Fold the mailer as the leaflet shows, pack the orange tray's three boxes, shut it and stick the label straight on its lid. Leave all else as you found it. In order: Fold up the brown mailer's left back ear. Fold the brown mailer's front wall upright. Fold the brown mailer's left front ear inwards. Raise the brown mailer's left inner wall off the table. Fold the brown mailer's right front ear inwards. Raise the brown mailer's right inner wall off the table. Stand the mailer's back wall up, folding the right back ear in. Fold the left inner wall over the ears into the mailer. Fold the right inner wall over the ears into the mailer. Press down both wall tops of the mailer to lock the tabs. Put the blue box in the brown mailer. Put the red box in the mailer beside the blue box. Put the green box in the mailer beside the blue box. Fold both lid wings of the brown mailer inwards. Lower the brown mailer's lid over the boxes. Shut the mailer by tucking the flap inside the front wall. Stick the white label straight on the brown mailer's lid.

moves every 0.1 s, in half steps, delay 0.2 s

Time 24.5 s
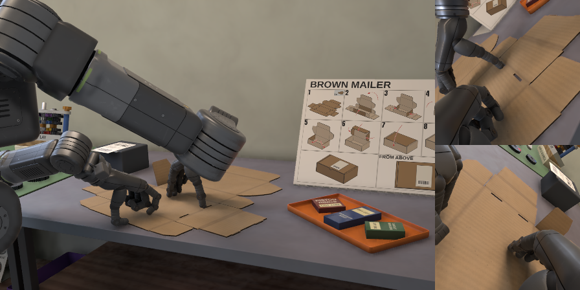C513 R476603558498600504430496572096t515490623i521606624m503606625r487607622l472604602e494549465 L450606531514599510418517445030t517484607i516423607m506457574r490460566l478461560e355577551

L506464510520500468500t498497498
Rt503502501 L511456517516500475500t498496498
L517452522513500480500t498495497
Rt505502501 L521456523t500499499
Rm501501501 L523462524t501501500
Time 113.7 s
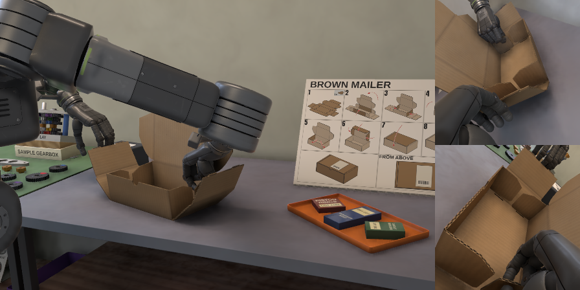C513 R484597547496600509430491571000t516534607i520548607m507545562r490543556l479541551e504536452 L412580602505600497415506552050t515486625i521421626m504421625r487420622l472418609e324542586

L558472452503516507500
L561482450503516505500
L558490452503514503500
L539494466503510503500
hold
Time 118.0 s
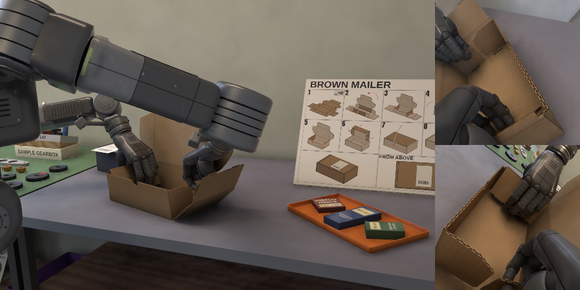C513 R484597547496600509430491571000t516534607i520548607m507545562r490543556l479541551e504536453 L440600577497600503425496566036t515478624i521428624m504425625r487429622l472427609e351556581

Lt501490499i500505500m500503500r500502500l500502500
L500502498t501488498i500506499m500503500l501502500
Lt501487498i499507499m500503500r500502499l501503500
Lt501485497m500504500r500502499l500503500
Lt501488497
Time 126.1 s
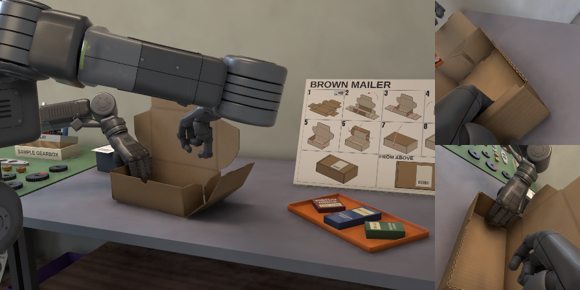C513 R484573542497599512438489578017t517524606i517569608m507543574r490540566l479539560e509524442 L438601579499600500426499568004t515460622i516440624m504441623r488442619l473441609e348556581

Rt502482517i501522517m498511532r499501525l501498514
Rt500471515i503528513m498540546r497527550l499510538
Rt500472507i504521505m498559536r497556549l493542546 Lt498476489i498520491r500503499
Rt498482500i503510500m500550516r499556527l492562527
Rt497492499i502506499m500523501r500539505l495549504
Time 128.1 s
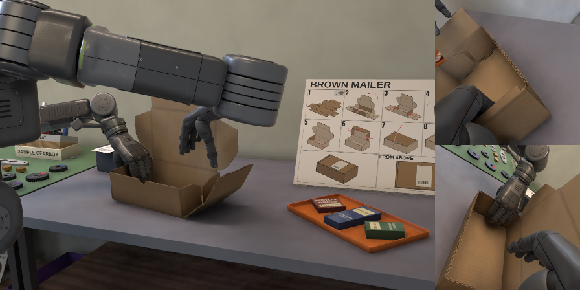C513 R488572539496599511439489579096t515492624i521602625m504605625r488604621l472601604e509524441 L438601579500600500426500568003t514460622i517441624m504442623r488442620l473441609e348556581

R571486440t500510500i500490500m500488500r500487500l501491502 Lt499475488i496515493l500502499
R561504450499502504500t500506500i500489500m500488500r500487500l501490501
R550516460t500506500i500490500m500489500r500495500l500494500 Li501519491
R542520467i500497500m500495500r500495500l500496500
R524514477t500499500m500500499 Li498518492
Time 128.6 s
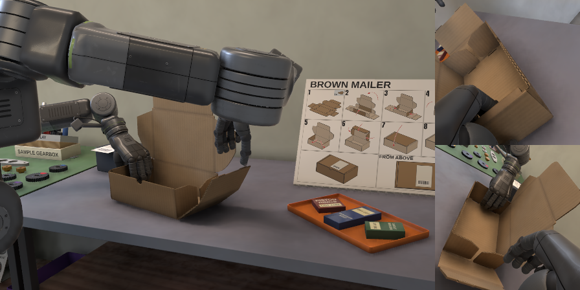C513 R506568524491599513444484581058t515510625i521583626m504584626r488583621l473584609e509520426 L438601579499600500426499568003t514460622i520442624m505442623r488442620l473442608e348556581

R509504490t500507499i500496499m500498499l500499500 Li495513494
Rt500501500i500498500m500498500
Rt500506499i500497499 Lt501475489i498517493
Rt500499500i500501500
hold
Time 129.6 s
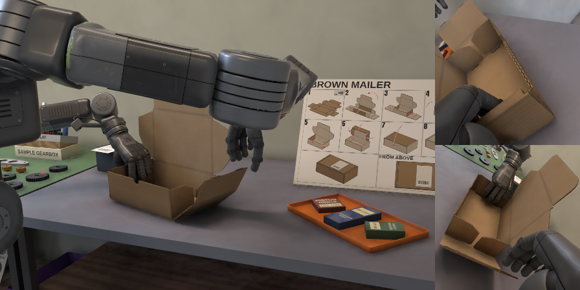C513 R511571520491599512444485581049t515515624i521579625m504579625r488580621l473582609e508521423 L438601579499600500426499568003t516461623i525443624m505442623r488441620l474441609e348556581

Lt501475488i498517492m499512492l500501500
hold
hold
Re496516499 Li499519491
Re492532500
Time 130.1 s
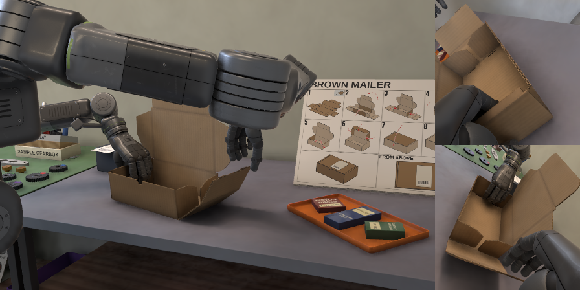C513 R510571520491599512444485581049t515515624i521579625m504579625r488580621l473582609e508521423 L438601579499600500426499568003t514460623i520442625m503442623r488442620l473442609e348556581

Re489542504
Re487542503 Li502520490m502512493
Re487542505
Re486544507
Re485544511
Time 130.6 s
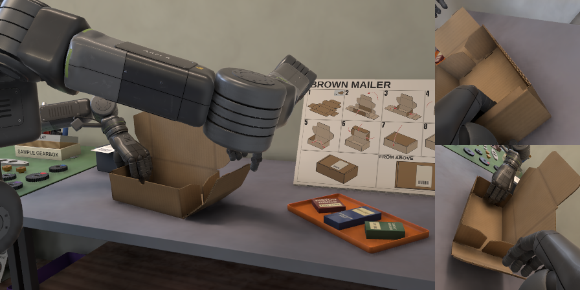C513 R510571520491599513444485581049t515515624i521579625m504579625r488580621l473582609e506528424 L438601579499600500426499568003t514460623i518442624m503442622r488443620l473442609e348556581

Re483544513
hold
R498498500
hold
hold
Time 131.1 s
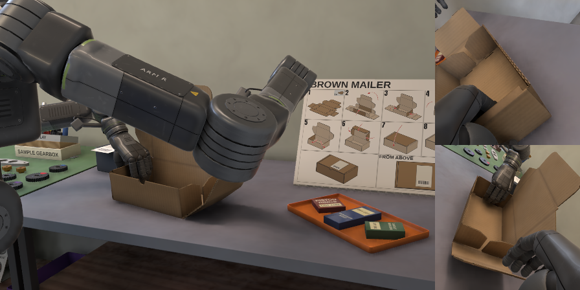C513 R510571520491599513444485581049t515515624i521579625m504579625r488580621l473582609e503538426 L438601579499600500426499568003t514460623i518442624m503442622r488443620l473442609e348556581

R490506471500508500500
R485516447498514500500
R494536443
R508550465
R509564486
R500560502
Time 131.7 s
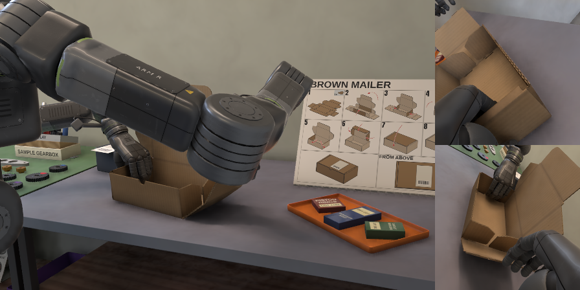C513 R509574513492599512449486585049t515515624i521579625m504579625r488580621l473582609e501537417 L438601578499600500426499568003t514460623i518442624m503442622r488443620l473442609e348556581

R486522517495494495500
R473476529488486491500
R465448535484480488500
R460450540484480488500
R458460542490484491500
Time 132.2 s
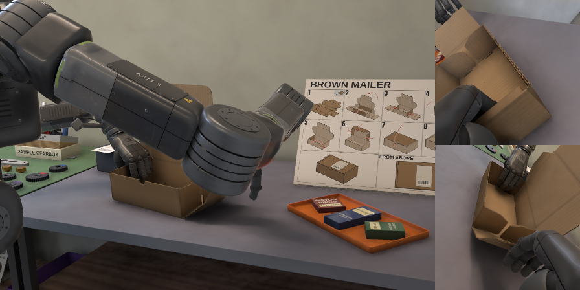C513 R509583514494599509445489583049t515515624i521579625m504579625r488580621l473582609e500540420 L438601579499600500426499568003t514460623i518442624m503442622r488443620l473442609e348556581

R455466543493486494500
R453474545497486497500
R451480544497486497500
R449486546497486497500
R453492543497488495500
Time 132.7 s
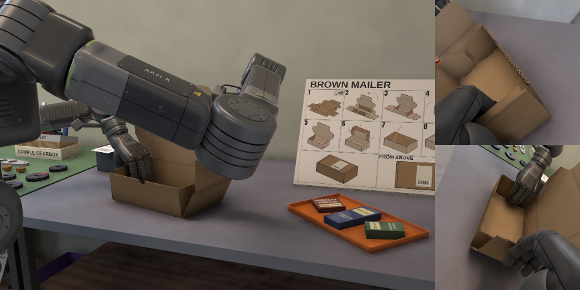C513 R498573525500600499433501574049t515515624i521579625m504579625r488580621l473582609e503539437 L438601579499600500426499568003t514460623i518442624m503442622r488443620l473442609e348556580

R469496528498492498500
R485498511m500501500
hold
hold
hold
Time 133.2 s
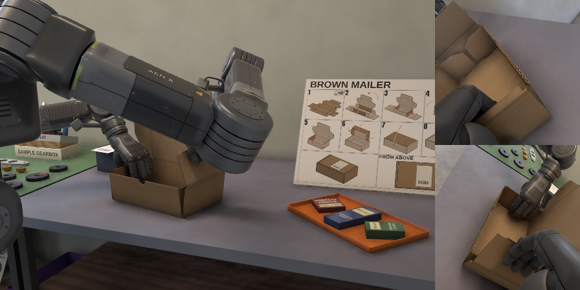C513 R490572532502600497428504569049t515515624i521579625m504579625r488580621l473582609e503540444 L438601579499600500426499568003t514460623i518442624m503442622r488443620l473442609e348556580

hold
hold
R500498500
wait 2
R498498498
hold
R496500501502498500500
R487504522510494509500
R476512542518492519500
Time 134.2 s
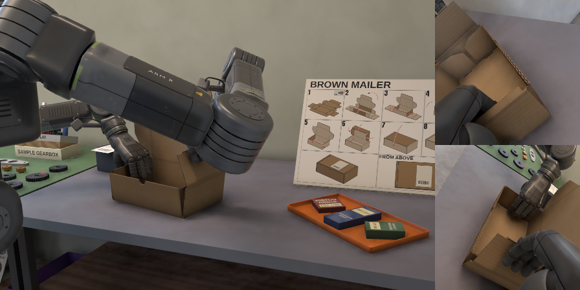C513 R491572532502600498428503569049t515515624i521579625m504579625r488580621l473582609e503540444 L438601579499600500426499568003t514460623i518442624m503442622r488443620l473442609e348556580

R469522544522494528500
R465532535526496530500
R468542525528500531500m500501501
R471552518528500529500
R479556512523500526500
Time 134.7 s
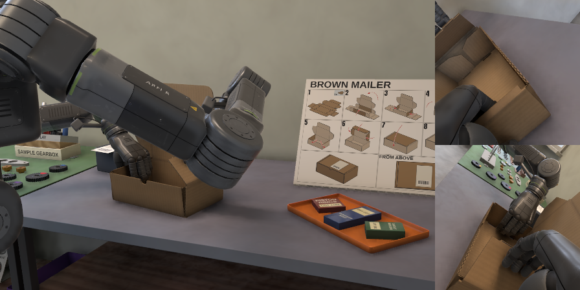C513 R484577541483598514426478564048t515515624i521577625m504580625r488580621l473582609e499547447 L438601579499600500426499568003t514460623i518442624m503443622r488443619l473442609e348556580

R486556509516500518500i501503500m500501500
R490550508503500503500i500501500
R492542508489500487500
R490528508479500475500i500499500
R490516506474500470500 Lt503475488r499500500
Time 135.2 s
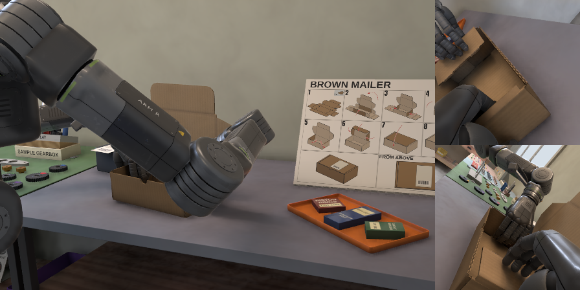C513 R480590544470592526431460560051t515514624i521580625m504580625r488580621l473582609e491557446 L438601579499600500426499568003t514460623i518442624m503443622r488443619l473442609e348556580

R491512504472500469500
R491510504474500471500
R493506503484500480500
Lt502476488m501511493r501501500
Rt501503500
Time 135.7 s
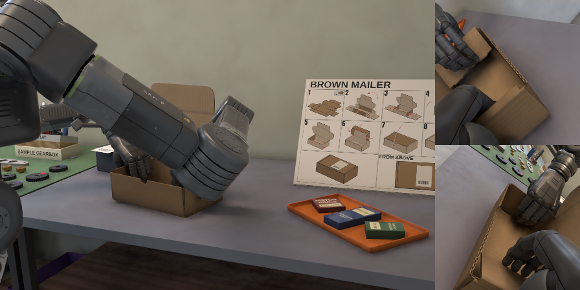C513 R479594545493600506425491565052t515513624i521579625m504580625r488580621l473582609e494553453 L438601579499600500426499568003t514460623i518442624m503443622r487443619l473442609e348556581

R500500498m500499499
hold
R502504500498498498500t500502500m500499500r500495500l500494500
R503510503494494492500t501516498i500492499m500495499r500494500
R505516503492492490500t502530494i499484498m500492499l500496500
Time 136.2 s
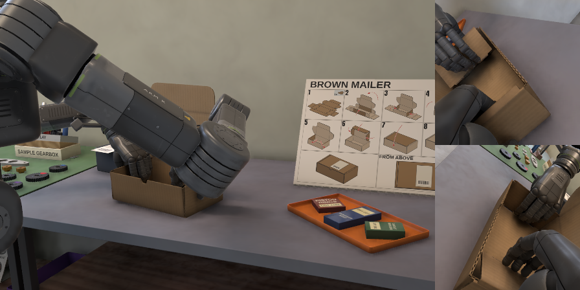C513 R479594545495600505424493565052t515513624i521580625m504581625r488580621l473582609e494552454 L438601579500600500426500568003t514461622i518442624m503443622r488443620l473442609e348556580

R504520501492496490500m500493499
R500522500494498492500t501527493i500486497m500492499r500497500l500497500
R496526499494500492500t501524493i500488497m500492499r500494500l500494500
R496526499498500498500t501523493i500488497r500494500l500494500
R496524499503500505500t502525492i499488497m500495499r500495500l500495500
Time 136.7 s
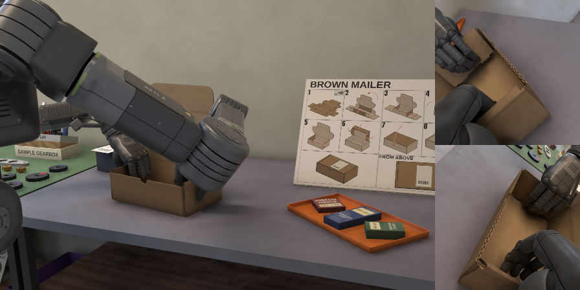C513 R481598545503600498422504563025t516528622i521567624m504569624r488572621l472573609e494551457 L437601579499600501426499567003t514462623i518443624m503444621r488444620l473442609e348556581

R497522497506500508500t501520495i500493499m500497500
R496520499t501514497i500496499m500499500
Rt500508499i500499500m500501501
Rt500504500i500501501m500502501r500499500
Rt500502500i500503501m500503501
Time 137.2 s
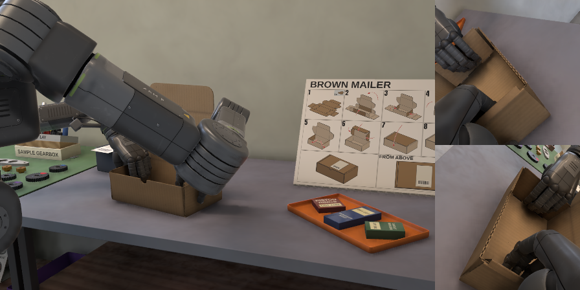C513 R482599545501600501422500563022t516529622i521565624m504567624r488567622l472569609e494552456 L437601579499600501426499567003t514462623i518443624m503444621r488444620l473442609e348556581

Rt500505500i500501501
R499508496500498502500t502518495i500493498m500498499r500498500
R501506494t503531489i499486496m500493498r500497499
R504504493500498502500t504534486i499484495m500492498r500496499
R501502494500498502500t504533486i499482494m500491498r500496499l500499500
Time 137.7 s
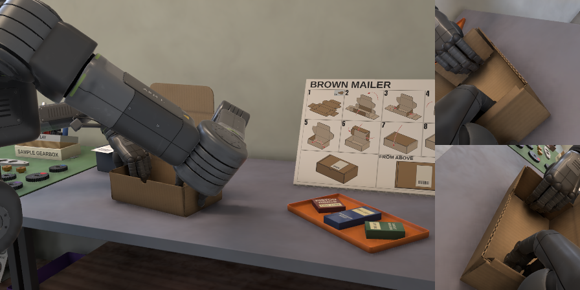C513 R481600545500600500422500562024t515528623i521566624m504568624r488567621l472569609e494553456 L437601579499600500426499567003t514461622i518443624m503444621r488444620l473442609e348556581

R499500494500496500500i500481494m500491498r500495499l500496500
R499500494i500481493m501491497
R501500494500498500500t504528488i500481493r501495499
R503500495500498502500
Rr501495499
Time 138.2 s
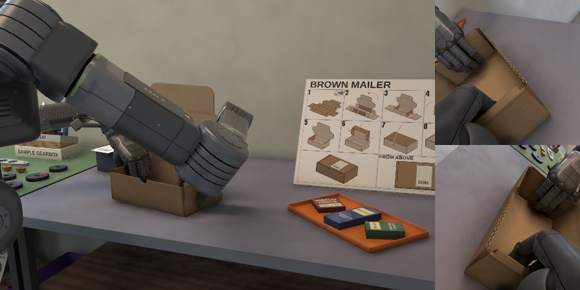C513 R483601544501600500420501561015t516535622i521564625m504565624r487565621l472565609e494552456 L438601579499600500426499568003t514461622i518443624m503444622r488444620l473442609e348556581

hold
R498498498
hold
Rt502526488i498480492m500491496r500495498
R500500502t501513495i499490497m500496498r500497499
R498500510502502500500t501500500i501500500m500500501r500501500 Lt501474488i502519491m502509494r500501500
R496502518t500499500i501501500m500501500l500501500
R496504520500504500500t499500500i500502500m500502500r500502500l500502500 Li500518492
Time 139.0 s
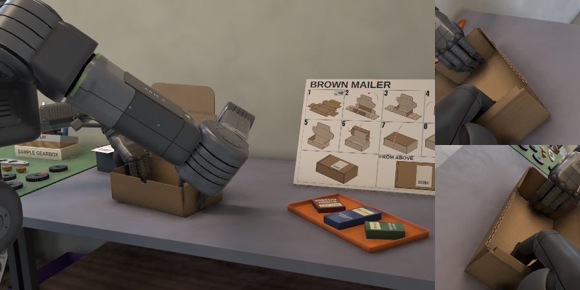C513 R483601543500600499420500560015t517535622i521564625m505565624r488565621l472565609e494552456 L438601579499600500426499568003t514461622i518443624m503444622r488444620l473442609e348556581

R496506518t499501500i500502500m500502500r500502500l500503500 Li497514494m500510494
Rt499502499i500503500m500503500r500503500l500504500
Rm500503500r500503500 Li499517492
Rt499506498r500503500
Rt499507498
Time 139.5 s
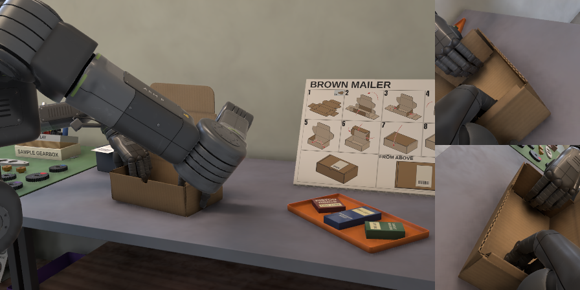C513 R483601547500600499421500561026t518527623i522567625m505568625r488568621l472568609e493552459 L438601579499600500426499567003t515461622i520442624m504444621r488444620l473442609e348556581

Rt499508498r501500500 Li501519491m501509495r500501500
R498500502502500500500t497498501i499502501m499498501r500498500l500497500
R498498500t497496502m499496501r499496500l500495500 Li499517492
R500498498502498500500r499500500l500495500 Li495511495r500501500
R503496495m500494500l501495500
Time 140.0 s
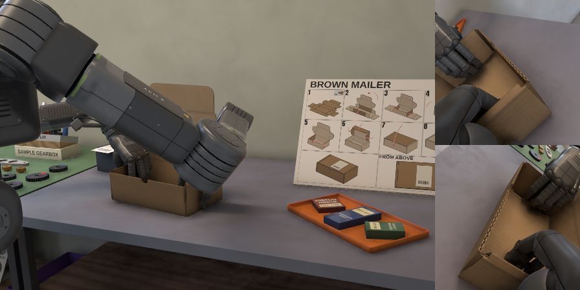C513 R483602547500600499421500561028t517526623i521570625m504570625r488570621l472569609e493552459 L438601579500600500426499567003t517462623i526443624m504445621r488445620l473442609e348556581

R506496493500498500500t500507499i500495499m500498499r500499500l501500500 Li496515494
R506496493500498500500t502522494i500488497m500494497 Lt498474488i497519492m501511494r500502500
R505496495t503534487i500482495m501491496r500496499
R503496495500498500500t504534485i499482494m501488495r500495499e508492500
R503496495500496500500i499481494m501486495l500499500 Lt498473487m500510495r501503499
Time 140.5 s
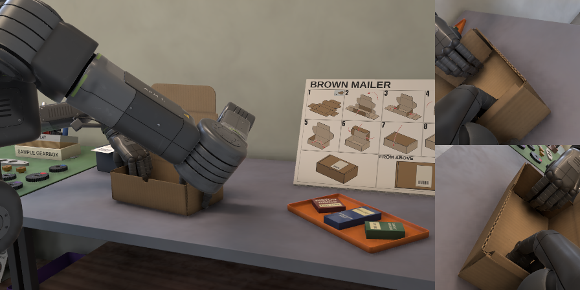C513 R484602546500600500420500560021t516530623i521565625m504566625r487568621l473565609e493552458 L438601579500600500426500568003t516461623i523442625m505444621r488445620l473442609e348556580

Rt503529487i499481493m500486495r501496499l500497500
Rt503529487i500481493m500486495r501496499l500496500
Ri500481493m500486495
hold
Rt503530486l500498499
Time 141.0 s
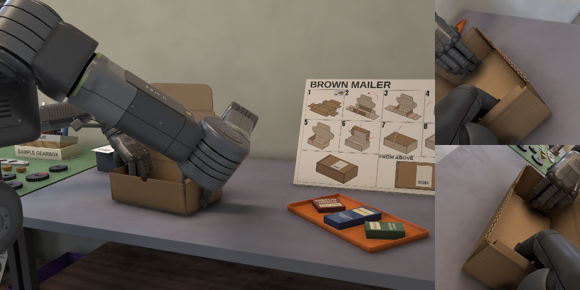C513 R484601545499600500419499558013t516535622i520562624m504563625r488564621l473562609e495551458 L438601579500600500426500568003t516461623i524442625m504444621r488446620l473442609e348556581

hold
hold
hold
Lr500504498
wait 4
R500498502t501516495i499491497m501494498l501500500
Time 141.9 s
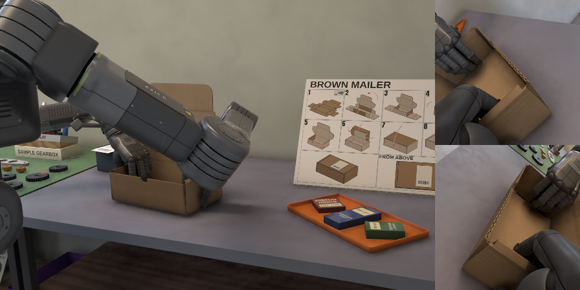C513 R484601545499600500419499558012t516535623i521561624m504562625r488563620l473561609e494551458 L438601579500600500426500568003t516461623i524442625m504444621r488446620l473442609e348556581

R499498504500502498500t500499500i500499500m500499500r500499500l500499500
R498500508i500501500m500501500r500501500l500501500 Lm501509496r501504498
R496500507t500499500i500502500m500502500r500502500l500502500
Rt500501499m500502499r500503500l500503500
hold
hold
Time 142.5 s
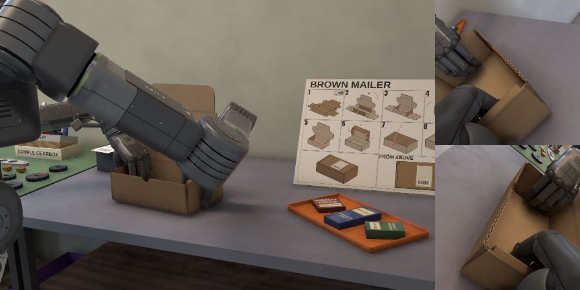C513 R484602547500600500419500559020t516530624i521564625m504565625r488565621l473563609e494551460 L438601579500600500426500567003t517462623i524442625m505445622r488447620l473442609e348556581

Rr500499500
Rt501504499i500500499r500498500
R500498498t499497501i500502500m500496500r499497501l500496500
R500496498500498500500m500496501r499497501
R503496497t500502500m500501500r500501500l500501500 Lt498472487i496519491
R503496497500498500500t501516496i499494498m500498498r500497499
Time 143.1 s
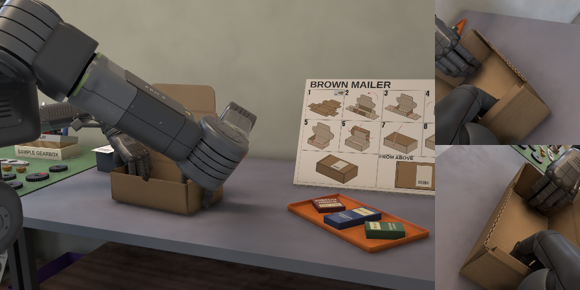C513 R484602547500600500419500559023t515527624i521566625m504564626r487564622l473561609e494551460 L438601579500600500426500567003t517461623i524442625m505444622r488447620l473442609e348556581

R503496497500498500500t503529490i499486496m501494497r501496499 Li498520490r500504498
R501496496t504533485i499483494m501490496r501495498 Li502521490
R501496496500498500500t503529486r501494498
R498496498500496500500t503527487i499483494m500490496r500494498l500497500
R498496498t503526488m500490496 Lt499470486i499518492m499507496
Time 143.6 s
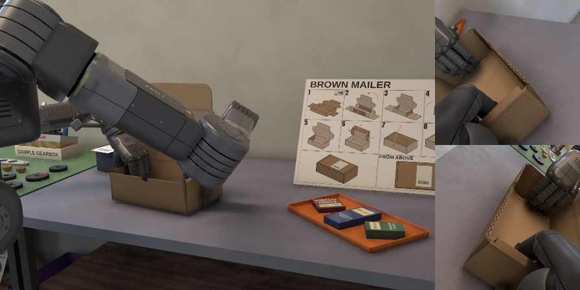C513 R485601546500600500418500557008t516538621i521561624m504562624r488562621l473564609e494551460 L438601579499600500426499568003t516462624i521443624m505445622r488447619l473442609e348556581

Rt503526488i500483494m500490497l500497500
Rt503528487i500483494m500490497l500497500 Lt498470485i496516492m500507496
Ri500482493 Lt496469485i493515493m501506497
hold
Lt497470485i498519491r501503498
